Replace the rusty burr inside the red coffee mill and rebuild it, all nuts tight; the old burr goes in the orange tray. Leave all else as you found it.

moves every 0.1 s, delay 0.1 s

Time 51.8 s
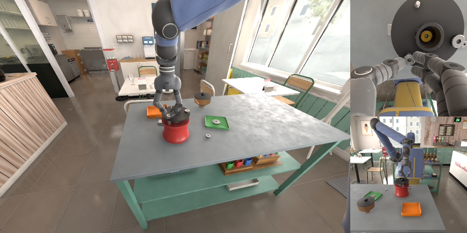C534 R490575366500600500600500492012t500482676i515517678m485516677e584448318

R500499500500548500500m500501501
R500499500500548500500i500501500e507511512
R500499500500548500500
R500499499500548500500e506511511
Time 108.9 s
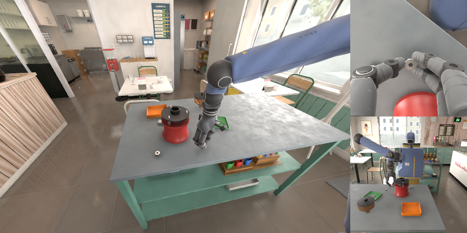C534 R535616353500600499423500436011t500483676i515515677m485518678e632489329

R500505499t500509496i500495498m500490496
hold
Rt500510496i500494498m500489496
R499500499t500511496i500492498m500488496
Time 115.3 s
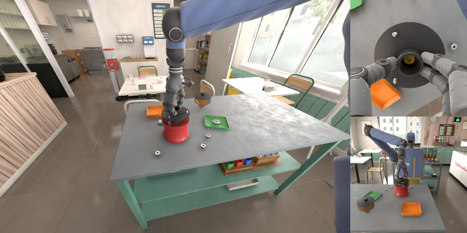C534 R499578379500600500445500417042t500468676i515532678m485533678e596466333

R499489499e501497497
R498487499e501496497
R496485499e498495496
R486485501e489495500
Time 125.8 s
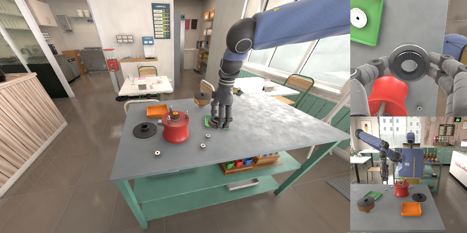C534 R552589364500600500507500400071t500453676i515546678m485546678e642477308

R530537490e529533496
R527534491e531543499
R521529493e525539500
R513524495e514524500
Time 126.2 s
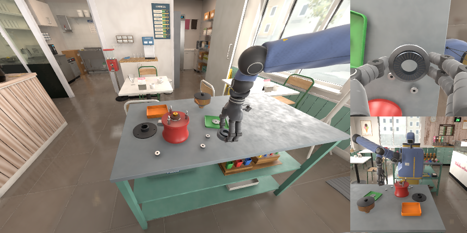C534 R565607361500600500507500400071t500453676i515546678m485546678e655493306

R505517497
R500511498
R499508499
R499506499
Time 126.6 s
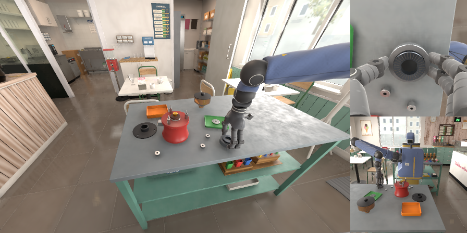C534 R569616360500600500507500400071t500453676i515546678m485546678e659499307

R499502499
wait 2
Rt500511499i500492499m500491499
R499499499t500499500i500499500m500499500
Rt500498500i500501500m500501500
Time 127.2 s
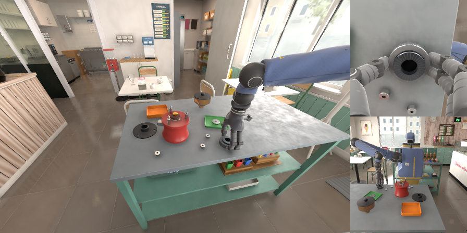C534 R569618360500600500507500400071t500453676i515546678m485546678e659500308

Rt500497500i500503500m500503500
Rt500497500i500504500m500504500
Rt500493500i500508500m500508500
Rt500493500
Rt500495500
Rm500502500
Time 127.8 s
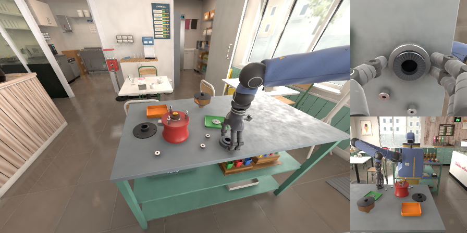C534 R569618360500600500507500400083t500446676i515552678m485552678e659500308

R499497499
R499493499
R499487499
R499477499e501492492
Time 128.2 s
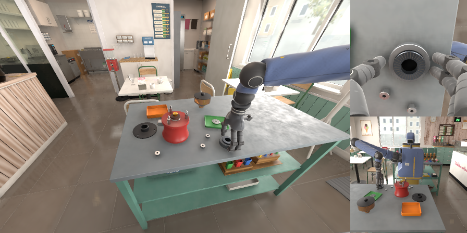C534 R569617360500600500507500400090t500443676i515555678m485555678e659500307

R496468500500503500500t500505500i500496500m500496500e499487491
R487462502500512500500t500512500i500488500m500488500e492482496
R478462505500522500500t500512500i500488500m500488500e484479503
R471462507499531500500t500512500i500488500m500488500e479477508
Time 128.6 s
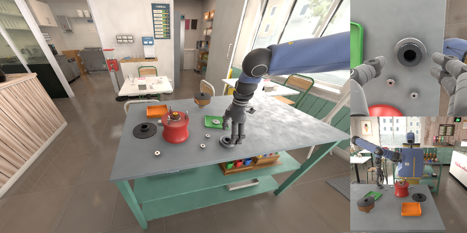C534 R566604360499600501498501400082t500447677i515552678m485552678e657494305

R468462507499538500500t500512500i500488500m500488500e477477510
R469463507500541500500t500512500i500488500m500488500e477479509
R468463507500543500500t500512500i500488500m500488500e476480509
R466465507500543500500t500512500i500488500m500488500e474481510
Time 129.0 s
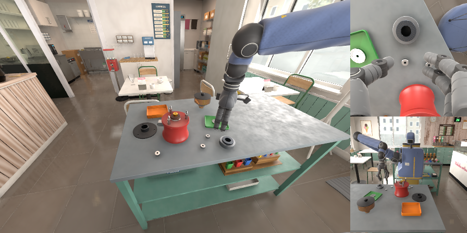C534 R554588364500600500446500416052t500462677i515537678m485537678e646482309

R464467508500542500500t500512500i500488500m500488500e473482512
R461474509500541501500t500503499i500498499m500498499e472486515
R458482510500541501500t500501500i500499500m500499500e469489519
R457489510500540500500t500501500i500499500m500499500e467493522
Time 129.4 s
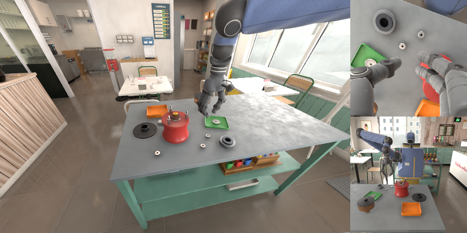C534 R540575367500600500409500458028t500475677i515525678m485525678e633473314

R455494510500540500500t500510498i500492499m500492499e466497525
R454498510501541501500t500517494i500487496m500487496e466500526
R454499510501541501500t500501500i500497500m500496500e467502525
R457499510500541501500t500502500i500497500m500497500e466499519
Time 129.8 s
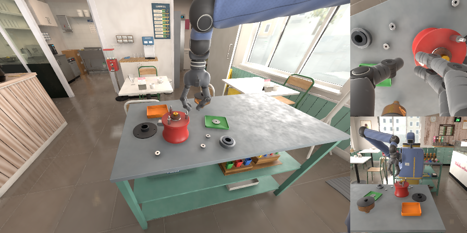C534 R521571372501600500402501520021t500479676i515522677m485522678e616469325

R463500508500541501500t500492504i500504503m500504503e467492510
R470501506501538501500i500502501m500502501e475496509
R480503503501529501500e486504511
R489505502501518501500i500501500m500501500
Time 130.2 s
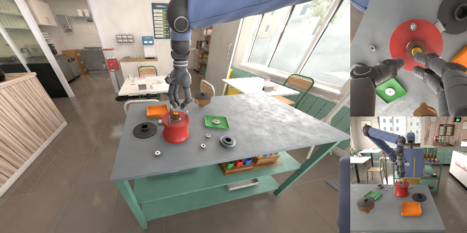C534 R502572377500600500437500578017t500480676i515520678m485520678e601467331

R496503501501509501500
hold
R499498498500500500500
hold
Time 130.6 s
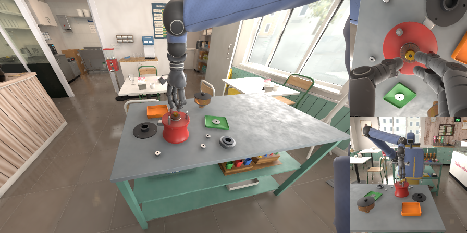C534 R499574378500600500452499588019t500478677i515520678m485520678e599469333

R498500499t500501500
R499504499t500504499i500498500m500498500
R499508499t500503500i500497500m500497500
R498512499t500504499i500497499m500497499
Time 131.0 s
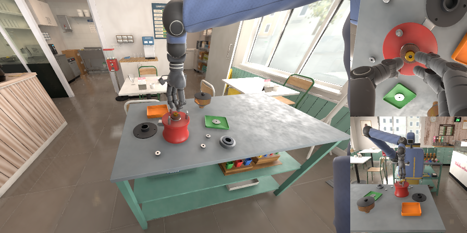C534 R499574378500600500452500588019t500479677i515520678m485520678e599469334

R498514499t500499500i500501500m500499500
R499511499t500499500i500499500
R500507498t500503501i500497501m500496501
R500505498
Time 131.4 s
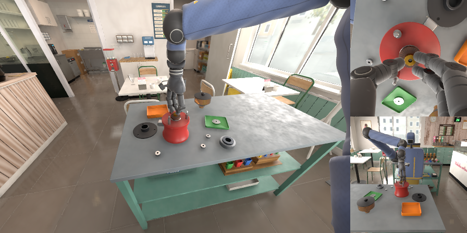C534 R499580378500600500452500588014t500482676i515518677m485518678e599472337

R499504498t500504500i500495500m500495500
R499502499t500502499i500498499m500498499
Rt500501500i500497500m500498500
Rt500502500m500498500
Rt500504498i500497499m500497499
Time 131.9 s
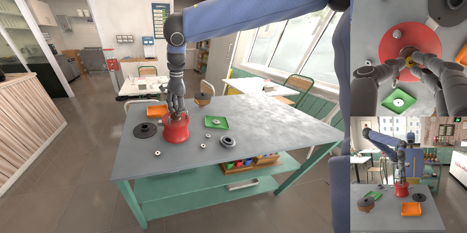C534 R499582378500600500452499588008t500484677i515515678m485514678e599473338

R500501498500495499500t500506497i500496498m500496498e498498499
R500501499500478499500
R500501499499461500500i500496499e498495496
R500500499499454500500t500504499m500496499
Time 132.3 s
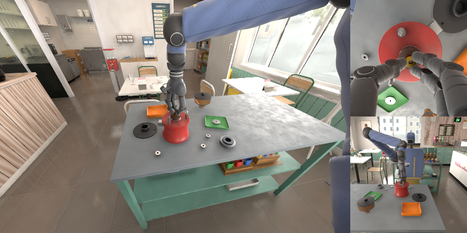C534 R499582378500600500433500575006t500486676i515515678m485514678e599472337

R500500499500453500500e496492495
R499501499500453500500
R499501499500452499500e495492495
R499501499500452499500
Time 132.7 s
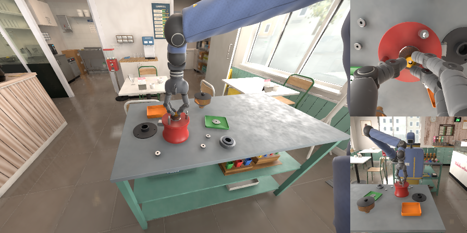C534 R499582379500600500401500513006t500486676i515514678m485514678e597468334

R499501499500452500500e495492495
R499501499500453500500
R499501499500453500500e493492494
R498501499500452500500
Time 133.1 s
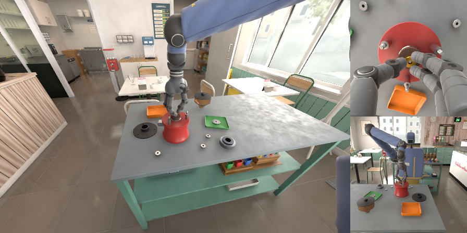C534 R499582379500600500417500444006t500485676i515514678m485513678e595463331

R498501498500451500500e492491494
R498501498500450500500
R498501498500451500500e491491494
R498501498500451500500
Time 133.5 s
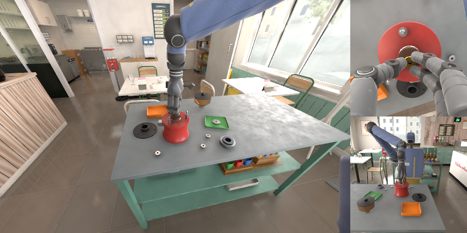C534 R499582380500600500477500403006t500485676i515513678m485512678e591459327

R498502498500451500500e491491493
R498502498500450500500
R498501497500451500500
R498502497500451500500e490491492
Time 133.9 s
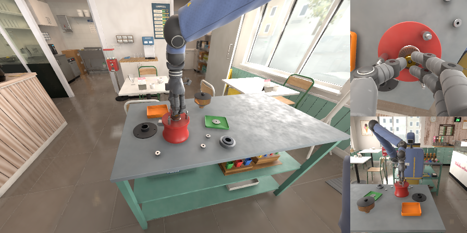C534 R498582380500600500549500413005t500485676i515513678m485512678e587454323

R498502497500451500500
R498501497500451500500
R499502497500450500500e489490492
R499502496500450500500
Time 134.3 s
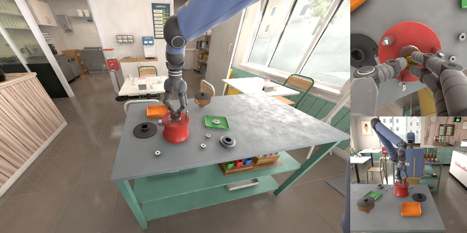C534 R498582379500600500595500469005t500485676i515514678m485513678e582449319

R499502496500450500500
R500502497500451500500e489492490
R500502497500451500500
R499500497500458500500t500503499i500498499m500498499
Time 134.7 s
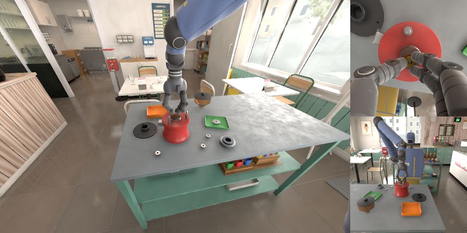C534 R498582379500600500590500543005t500486676i515514678m485513678e577444314

R500495497500478500500t500501500i500499500m500499500
R499492498500501500500t500498500i500501500m500501500e515508509
R499493499500526500500t500496500i500503500m500503500e525519522
R500497500500543500500m500504500
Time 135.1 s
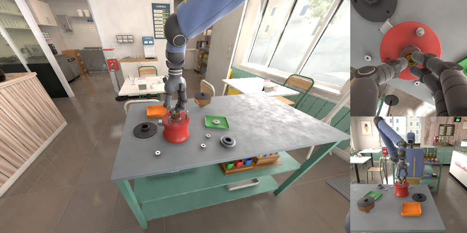C534 R498580378500600500581500559006t500486676i515515678m485513678e578443313

R499499500500548500500t500497500m500504500
R497498500500548500500
R498499500500548500500t500498500e508512513
R499499500500548500500
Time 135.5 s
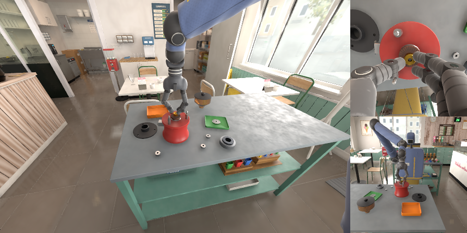C534 R498579379500600500599500490013t500482676i515517678m485517678e585450320

R500499500500549500500
R501499500500548500500e508512511
R500499500500548500500
R499499499500548500500
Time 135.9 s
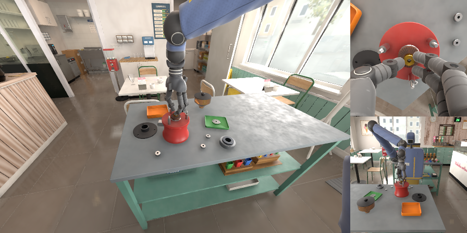C534 R498580379500600500566500425014t500481676i515517678m485517678e589455324

R500499499500548500500e506512510
R501499499500548500500
R500499499500548500500e506512510
R500499499499549500500
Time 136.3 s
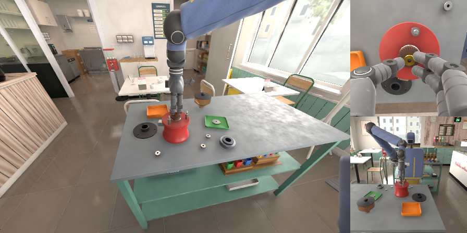C534 R499580379500600501497501400014t500481676i515517678m485517678e593460328

R500499498499547500500e505512509
R500499498500547499500
R500499498500546499500
R500499498500546500500e506511508
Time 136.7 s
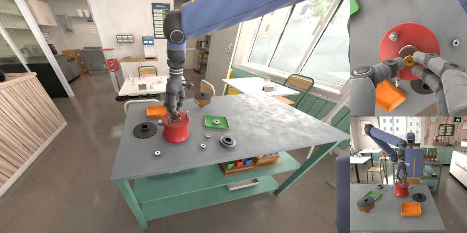C534 R499579379500600500431500428014t500481676i515517678m485517678e595464331

R500499498500547500500
R500499497500546500500e505510507
R499499498500546500500
R499498498500547500500e504511508
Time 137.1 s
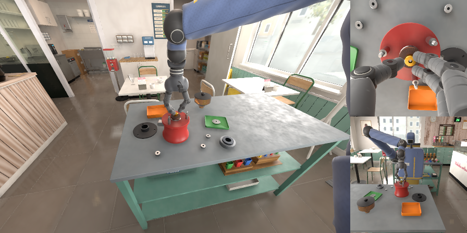C534 R499580379500600500400500491014t500481676i515517678m485517678e598469334

R499500498500547500500
R498499497500546500500e503510507
R498499497500546500500
R498499498500546500500e503510506
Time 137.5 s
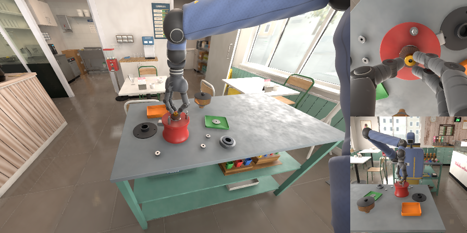C534 R499580378500600500419500559014t500481676i515517678m485517678e599473337

R499502499500537500500t500504500i500496500m500496500
R499506499500519500500e500502502
R499508498500505500500m500496500e498498500
Rt500501500i500499500m500499500
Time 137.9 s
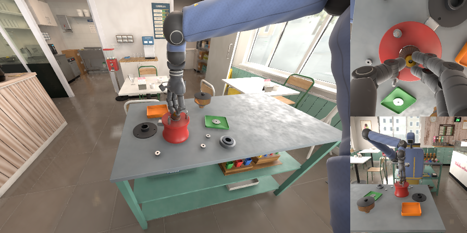C534 R499582378500600500452500587008t500484676i515515678m485515678e600475339

Rt500503499i500497499m500498499
hold
Rm500497499
R500501498500491500500
R500501499500472500500
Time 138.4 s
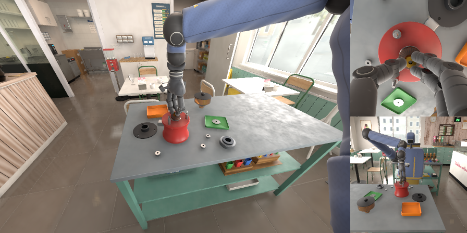C534 R499582378500600500452500588007t500485676i515514678m485514677e600474339

R500501499500458499500e497494496
R500501499500453499500
R500501499500452499500e496492495
R500501499500452500500
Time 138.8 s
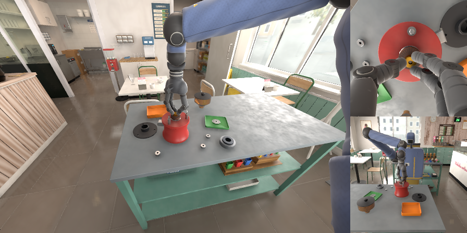C534 R499582378500600500413500550007t500485676i515514678m485514677e599472337

R499501499500452500500e496492495
R499501499499452499500
R499501499500453499500e494492495
R499501499500453500500
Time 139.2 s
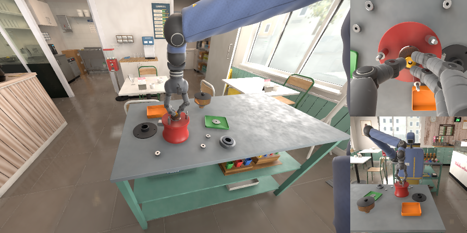C534 R499582379500600500402500480007t500485676i515514677m485514677e596467334

R499501499500451500500e495492495
R499501499500451500500
R498501499500451500500e493491494
R498501499500451499500
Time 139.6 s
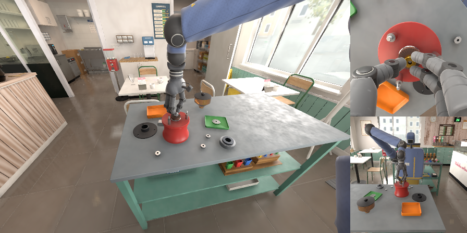C534 R499582379500600500440500420007t500484676i515514677m485513677e594463331

R498501498500450499500
R498501498500449500500e493491493
R498501498500450500500
R498501498500451500500e492491493
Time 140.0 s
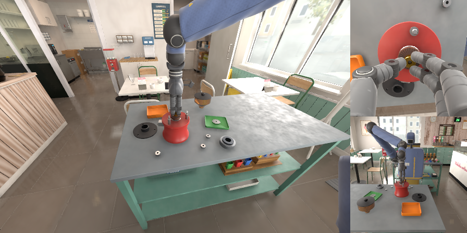C534 R498582380500600500511500401007t500484676i515513677m485513677e590458327

R498501498500451500500t500505498m500500501
R498501497500450500500e491490492
R498501497500450500500
R499501497500450500500
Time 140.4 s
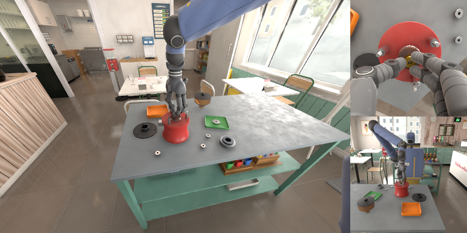C534 R498582380500600500568500427007t500484676i515514677m485513677e586453323

R499501497500450500500e490491491
R499501497500450500500
R499501496500450500500e490490491
R499501497500451500500e489490491
